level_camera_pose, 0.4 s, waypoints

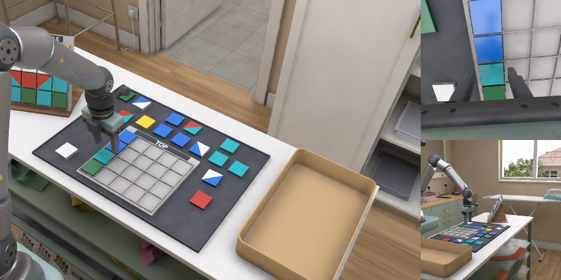R -235 899 874, 0 100 0, 84 0 -54, 54. Base. Camera 1818, 5 70 71, 100 -7 0
R441725468500600500584500446054 B500500500

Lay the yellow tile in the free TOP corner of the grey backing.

R460727499500600500583500444054
